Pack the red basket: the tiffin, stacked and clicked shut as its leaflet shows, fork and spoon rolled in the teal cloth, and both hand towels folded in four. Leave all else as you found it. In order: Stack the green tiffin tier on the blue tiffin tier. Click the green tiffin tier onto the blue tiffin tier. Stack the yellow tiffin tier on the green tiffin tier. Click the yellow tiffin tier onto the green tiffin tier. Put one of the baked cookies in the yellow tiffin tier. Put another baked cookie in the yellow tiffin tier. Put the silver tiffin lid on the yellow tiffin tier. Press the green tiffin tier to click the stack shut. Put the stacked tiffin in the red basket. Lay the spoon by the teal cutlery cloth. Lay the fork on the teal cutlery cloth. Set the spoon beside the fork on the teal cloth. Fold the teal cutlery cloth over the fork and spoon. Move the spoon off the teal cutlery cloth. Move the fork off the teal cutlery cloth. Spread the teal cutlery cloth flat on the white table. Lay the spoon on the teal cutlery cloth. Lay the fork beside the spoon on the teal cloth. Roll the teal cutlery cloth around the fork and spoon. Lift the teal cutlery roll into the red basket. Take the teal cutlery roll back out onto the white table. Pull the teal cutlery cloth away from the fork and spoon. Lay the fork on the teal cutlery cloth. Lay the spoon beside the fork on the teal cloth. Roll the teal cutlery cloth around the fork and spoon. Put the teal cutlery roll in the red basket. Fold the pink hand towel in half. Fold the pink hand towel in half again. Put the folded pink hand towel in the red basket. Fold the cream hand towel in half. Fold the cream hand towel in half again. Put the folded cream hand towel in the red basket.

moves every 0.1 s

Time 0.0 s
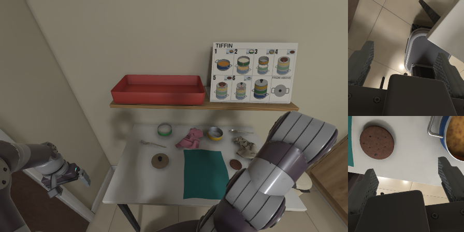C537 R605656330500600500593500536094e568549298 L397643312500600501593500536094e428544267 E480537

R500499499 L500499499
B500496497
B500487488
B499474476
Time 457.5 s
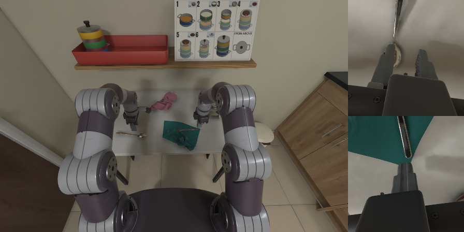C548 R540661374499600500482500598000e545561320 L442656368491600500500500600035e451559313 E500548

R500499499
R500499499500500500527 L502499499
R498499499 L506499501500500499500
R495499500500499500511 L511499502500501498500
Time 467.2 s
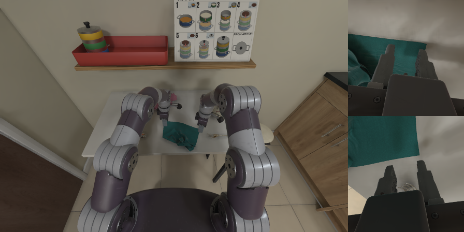C548 R541662369500600500536500593034e545560316 L488665384500600501507499600035e472574325 E500548

R482514502500506501500 L500506499
R492514500500502500500 L500507499
R498512499 L500507499
R499508499 L500505499
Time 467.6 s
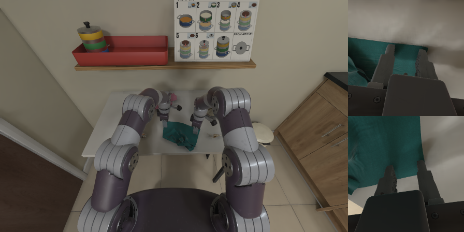C548 R536668370500600500541500591034e542563319 L488668384500600500507500600035e472576326 E500548

R499504500 L500502499
hold
R500499499
hold
hold
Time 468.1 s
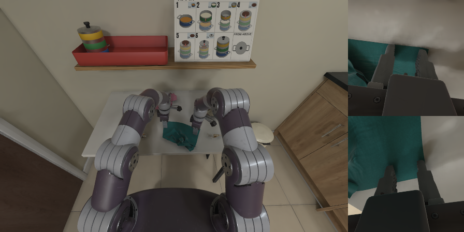C548 R536669370500600500541500591034e542564320 L488669384500600501507499600035e473576326 E500548

hold
R500500499 L500500500
R500501499 L500501499
R500502499 L499502499
R500502500 L499502499
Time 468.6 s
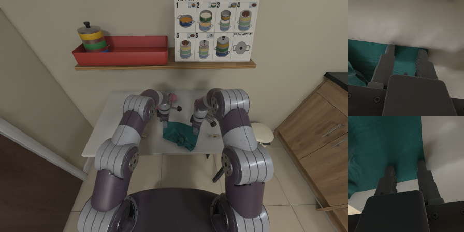C548 R536670370500600500541500591034e542564320 L488669384500600501507499600035e473576326 E500548

R500502500 L500503499
R500503499
hold
hold
R500502499500500500492 L499502499500500500492
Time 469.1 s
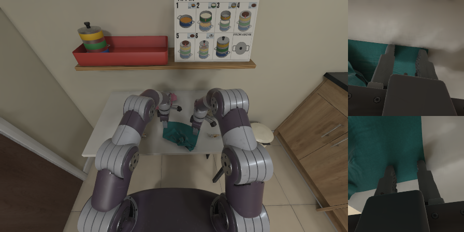C548 R536670370500600500541500591034e542565321 L488669385500600501507499600035e473577327 E500548

hold
L500503499
hold
R500502499500500500493 L500502499499500500493
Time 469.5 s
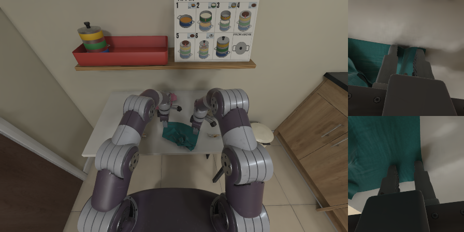C548 R536670370500600500541500591026e542565321 L488669385500600501507499600027e473577327 E500548

hold
hold
hold
R500502499500500500493 L499502499500500500493
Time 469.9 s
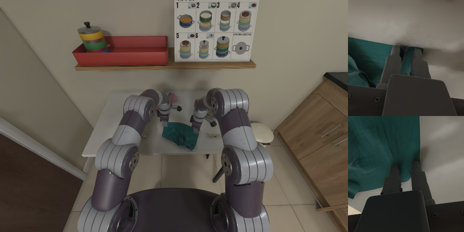C548 R536670370500600500541500591019e542565321 L488669385500600500507499600020e473577327 E500548

hold
L499503498
hold
R500502499500500500494 L500503498500500500494
R500502499500500500494 L500502498500500500494
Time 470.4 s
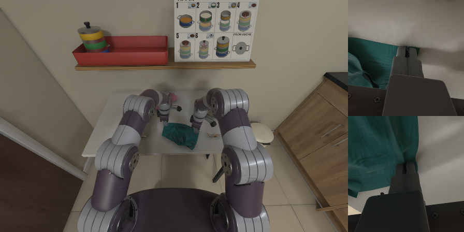C548 R536670370500600500541500591004e542565321 L488669385500600501507499600005e473577327 E500548

R500502499500500500495 L500502499500500500495
hold
L499503499
hold
hold
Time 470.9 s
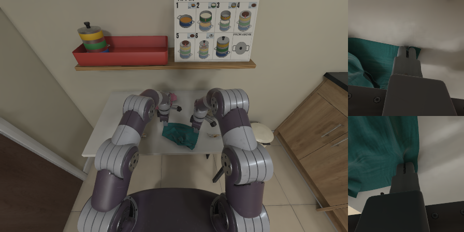C548 R536670371500600500541500591001e542565321 L488669385501600501507499600002e473577327 E500548

R500503499 L500502499
hold
R500502499
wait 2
R500501499 L499501499
R500496499e500495501 L499496499e500497502
R500488499e500488501 L500489499e501490502
R500480499e500481500 L500480500e501483502
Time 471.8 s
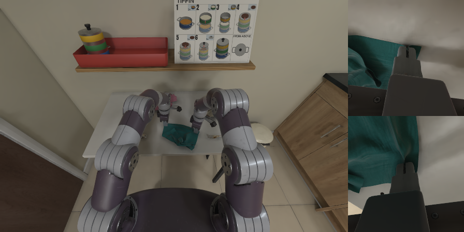C548 R536671370500600500541500591001e542565320 L488670384501600501507499600002e472577326 E500548

R500474499e500478499 L500474499e500479501
R500473499e500477499 L499473499500500500500e500478500
R499476499e500478500 L499476499e500480501
R499479499e500480501 L500479499e500481501
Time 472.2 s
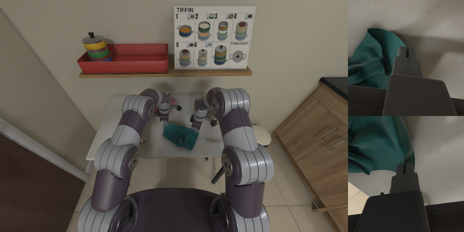C548 R535669370500600500541500591001e542565320 L488668384500600501507499600002e472577326 E500548

R500479499e500480501 L500479499e501481501
R500478499e500480501 L500478499e501481501
R500478499e500480501 L500478499e500480501
R500478499e500480501 L500479498e500480501
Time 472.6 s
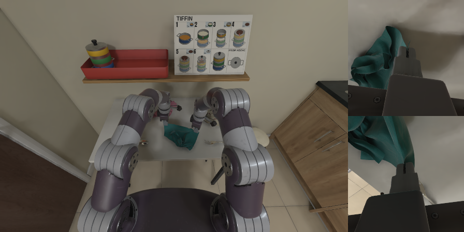C548 R536669370500600500541500591001e542565320 L488668384500600501507499600002e472577326 E500548

R500478499e500480501 L499479499e500481501
R500478499e500480501 L499478499e500481501
R500480499e500481501 L500479499e500482501
R500481499e500482502 L500480499e501482501
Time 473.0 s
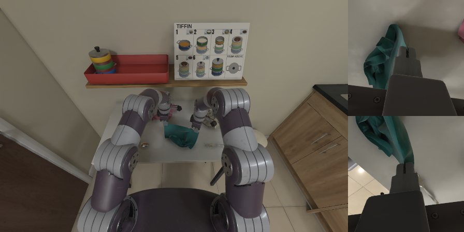C548 R536669370500600500541500591001e542565320 L488668384500600501507499600002e472577326 E500548

R500482499e500482502 L500482499e501483502
R500486499e500485503 L499486499e501486503
hold
hold
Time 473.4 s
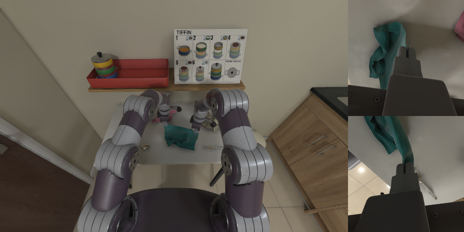C548 R536671370500600500541500591001e542565321 L488670384500600501507499600002e473577327 E500548

L500499499
hold
hold
R499498499
hold
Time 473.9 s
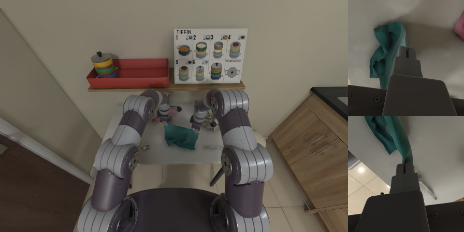C548 R536671370500600500541500591001e542565320 L488670384500600501507499600002e472577326 E500548

hold
hold
hold
R500492497500499500500 L499493495
R499485495500497500500 L497485491
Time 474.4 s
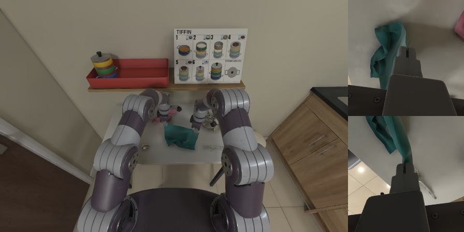C548 R536669369500600500540500592001e542564319 L487668383501600501507499600002e472576326 E500548

R498478491500495500500 L496477486
R497473489500493500500 L494473482499499501500
R497472487500493500500 L494472480
R496473487500493500500 L494473479
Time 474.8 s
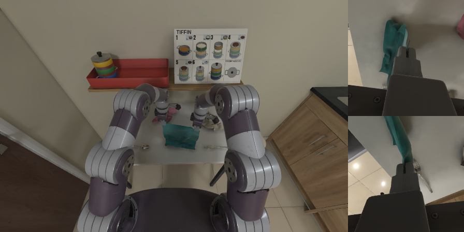C548 R535658365500600501531499595001e542557314 L485658376500600501507499600002e471566320 E500548

R496476486499493500500 L493475477499499500500
R496477485499493499500 L493477476
R495479483500492499500 L493478475499499500500
R495480482500492500500 L492479474499498501500
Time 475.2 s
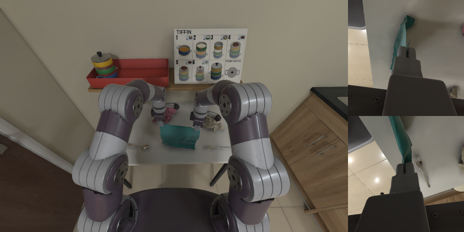C548 R533649359500600501520499598001e542550306 L483648366500600500505500600002e468556311 E500548

R494481481499492500500 L491480473
R493481480499492500500 L491482471499498500500
R493483479500492500500 L491483470499497500500
R493484477500492500500 L491484469
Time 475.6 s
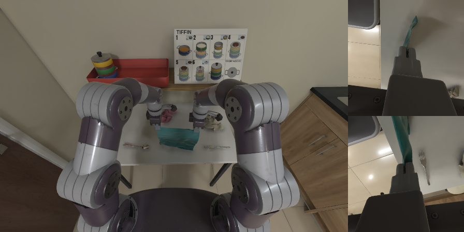C548 R530642351500600501509499600001e542544297 L479641355500600500501500600002e466547300 E500548

R494487475500491500500 L492486468500498501500
R495490475499492500500 L493489467500497500500
R495493474499495500500 L494492467499498500500
R496495473499497500500 L494494467
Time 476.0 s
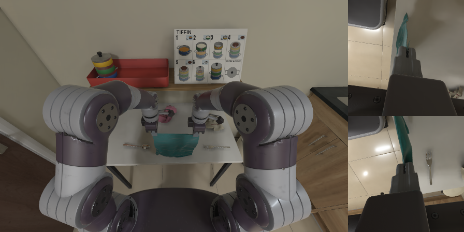C548 R528638341500600501500499600001e542540288 L477637342500600500499500600002e463541289 E500548

R497496471 L495495467
R498497471 L496496467
R499498475 L497497472
R499499481 L498499479
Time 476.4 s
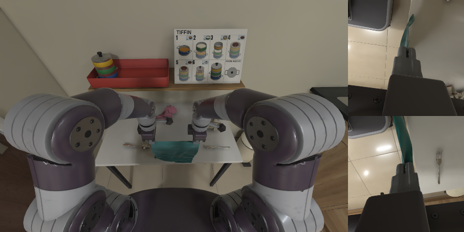C548 R527637330500600501499499600001e544537280 L476636330500600500499500600002e461537279 E500548

R500499490 L499500488
hold
hold
hold
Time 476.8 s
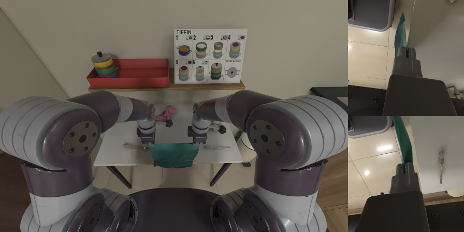C548 R527637329500600500498500600001e544537277 L476637328500600500499500600002e460537276 E500548

hold
hold
hold
B502500500
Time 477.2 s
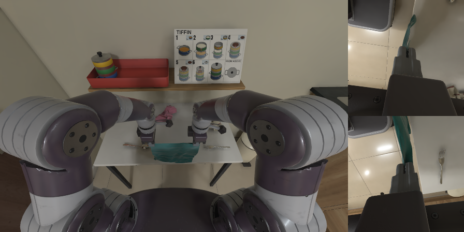C548 R527637329500600500499500600001e544537277 L476636328500600500499500600002e460537276 E500548

B512500500
B527500500
B537500499
B535500499
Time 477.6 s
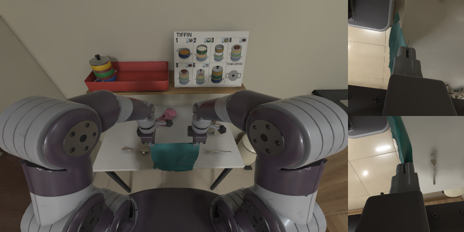C548 R527637329500600500498500600001e544537276 L476636328500600500499500600002e460537275 E500548

B522500500
hold
hold
hold
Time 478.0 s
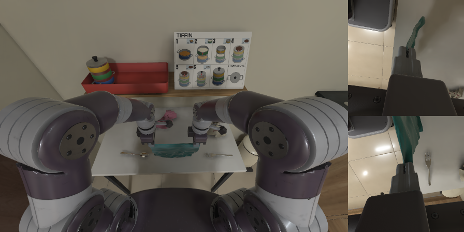C548 R527637328500600501499499600001e544537277 L476636327500600500499500600002e460537276 E500548

hold
hold
L499501505
hold
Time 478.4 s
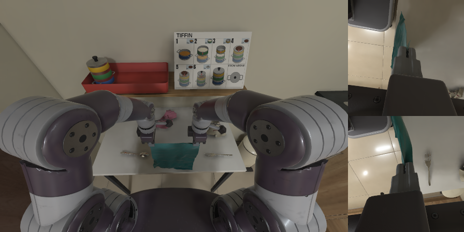C548 R527638328500600500498500600001e544537277 L475637328500600499499501600002e460537275 E500548

hold
hold
hold
R500500500500500500500 L500500500
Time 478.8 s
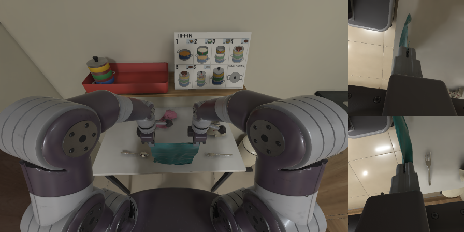C548 R527637329500600500498500600001e544537278 L475636328500600500499500600002e460537276 E500548

hold
hold
hold
hold
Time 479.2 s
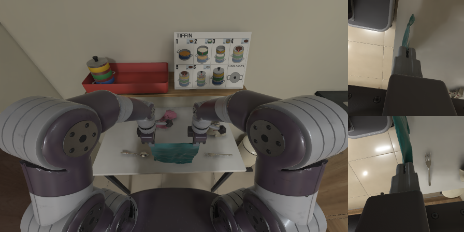C548 R527637329499600500498500600001e544537277 L476636328500600500499500600002e460537276 E500548

hold
hold
hold
hold
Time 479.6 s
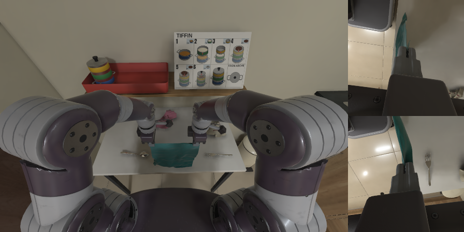C548 R527637329499600500499500600001e544537277 L476636328500600500499500600002e460537276 E500548

hold
hold
hold
hold
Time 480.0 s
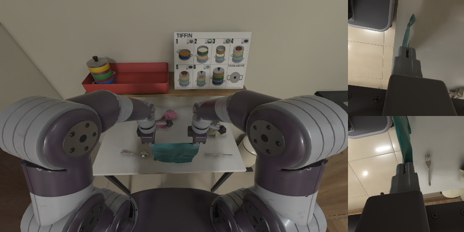C548 R527637329499600500499500600001e544537277 L476636328500600500499500600002e460537276 E500548

hold
hold
hold
hold
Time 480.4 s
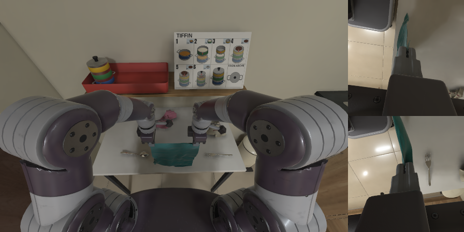C548 R527637329499600500499500600001e544537277 L476636328500600500499500600002e460537276 E500548

hold
hold
hold
hold
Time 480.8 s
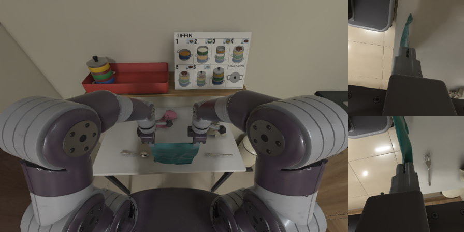C548 R527637329499600500499500600001e544537277 L476636328500600500499500600002e460537276 E500548

hold
hold
R500503495 L500503495
R500507491 L500507492
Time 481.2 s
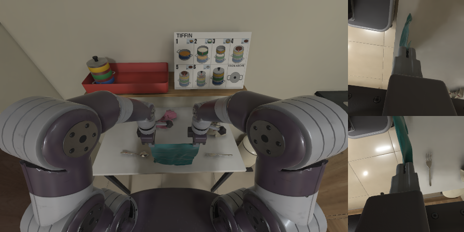C548 R527639327499600500499500600001e544537277 L476638327500600500499500600002e460537276 E500548

R500512490 L500512490
R500516492e496501507 L501516491e503501506
R500519498e495503514 L501519498e505503513
R500520506e494506519 L500521506e506506519
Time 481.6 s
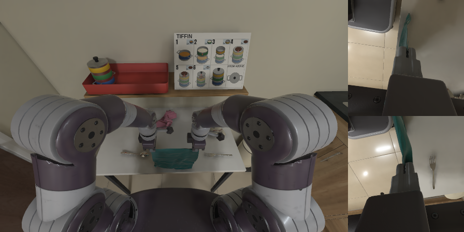C548 R527646326500600500499500600001e543538280 L476645325500600499499501600002e461538279 E500548

R500521514e493510524 L499521513e506510523
R500521519e493512527 L499521517e506511526
R500521520e493513527 L500521519e506513527
R500521519e494515527 L500522520e506514527
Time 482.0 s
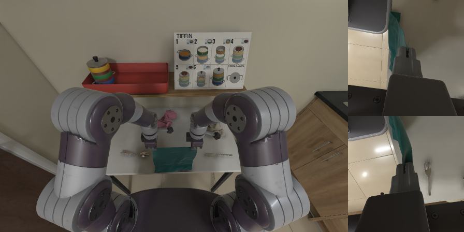C548 R527655333500600499499501600001e540543291 L476654332500600499499501600002e464543290 E500548

R500521520e494516527 L500522520e505516527
R500522521e495517527 L500521521e505517527
R501522523e495518528 L500522523e504518527
R501522524 L499522524e504520527
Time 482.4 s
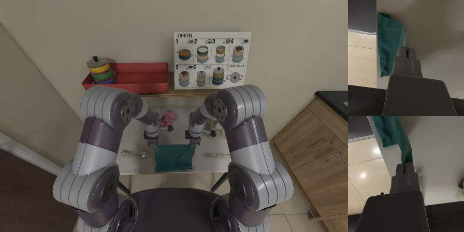C548 R527665343500600499499501600001e538550303 L476664342500600499499501600002e466550301 E500548

R500522525 L499522524e503520527
R500522525 L500522525
R500522525 L500522525
R501522525 L500523525
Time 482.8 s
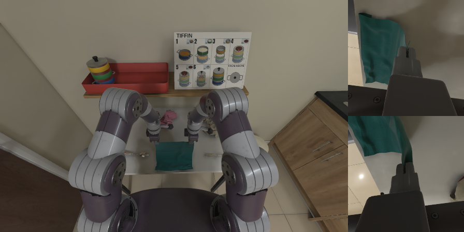C548 R526675353500600499499501600001e536559313 L475674353500600499499501600002e467559312 E500548

R501522525 L499522525
R500522525 L499522525
R500522525 L500522525
R500522525 L500523525
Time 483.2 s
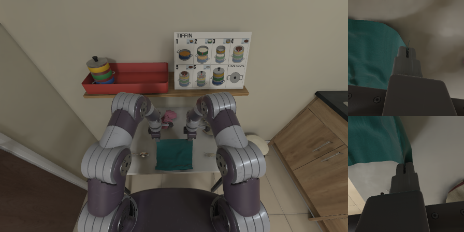C548 R526684364500600499499501600001e536570322 L475684363500600499499501600002e467570321 E500548

R501522525 L500522525
R501522525 L499522525
R501521525 L499521524
R500520524 L499520524
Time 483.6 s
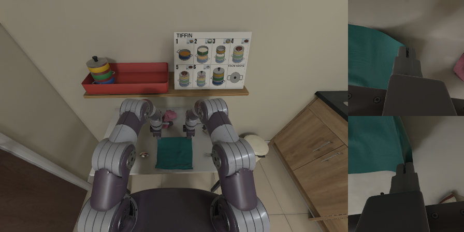C548 R526694374499600499499501600001e536582330 L475693374500600499499501600002e467582329 E500548

R500518523 L500518523
R501516523501500499500 L500517523
R501515523 L499515522
R501514521 L499513521
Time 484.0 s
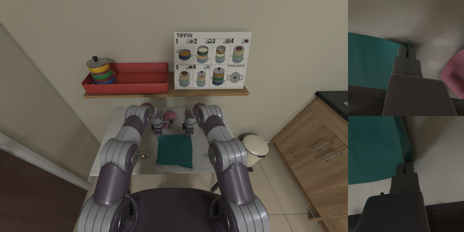C548 R526702384500600499499501600001e536595334 L475701383500600499499501600002e467595333 E500548

R501511516 L499511516
R501509511 L499509510
R501506505 L500506505
R501503502 L500503502
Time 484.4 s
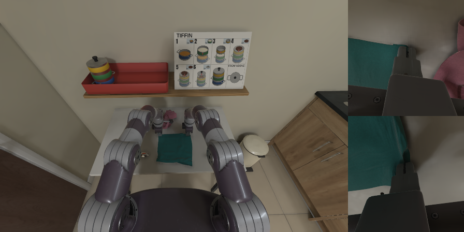C548 R526705388500600500499500600001e536602336 L475705387500600499499501600002e467602335 E500548

hold
R501500500 L499500500
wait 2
R500499499500500500500
hold
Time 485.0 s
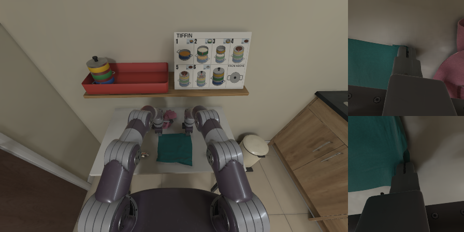C548 R526706389500600500499500600001e536603337 L475705388500600500499500600002e467603336 E500548

hold
hold
R501499499500500500514 L499499499500500500514
hold
hold
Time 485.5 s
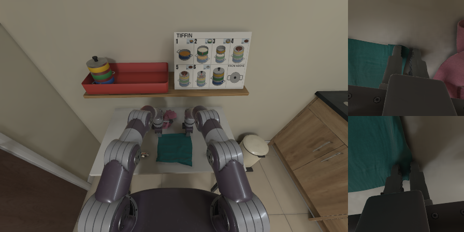C548 R526706389499600500499500600015e536603337 L475705388500600499499501600016e467603336 E500548

hold
R500498499500500500495 L500498499501500500495
R500498499500500499500
R500497499500500499508 L501497500500499500507
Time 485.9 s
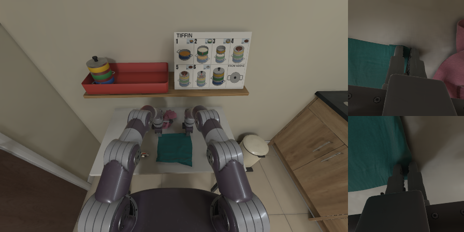C548 R526706389500600500499500600010e536603336 L475705388500600500499500600011e467603335 E500548

R500493498 L501493499500499501500
R501487498500500500510 L500487498501500501503
R502482497 L500482497501500500500
R504480496 L500480496
